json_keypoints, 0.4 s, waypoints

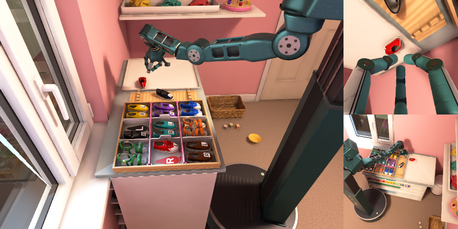R 671 -251 168, 38 -17 -91, 80 56 23, 14, tips 0 -15 153, 13 8 152, -13 8 152. Base. Camera 280 766 758, 19 -74 -65, -97 -25 -1
{"arm": {"points": [625.9, -230.6, 277.5, 657.9, -260.3, 164.4, 685.0, -241.3, 172.2], "thumb": [0.0, -15.3, 152.8], "index": [13.3, 7.7, 152.2], "middle": [-13.1, 7.6, 152.2]}, "base": [0.0, 0.0, 0.000]}

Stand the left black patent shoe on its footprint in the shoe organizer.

{"arm": {"points": [615.6, -218.5, 290.8, 618.8, -241.0, 171.7, 637.0, -212.4, 171.7], "thumb": [0.0, -15.2, 152.8], "index": [13.6, 7.5, 152.6], "middle": [-12.9, 7.6, 153.0]}}
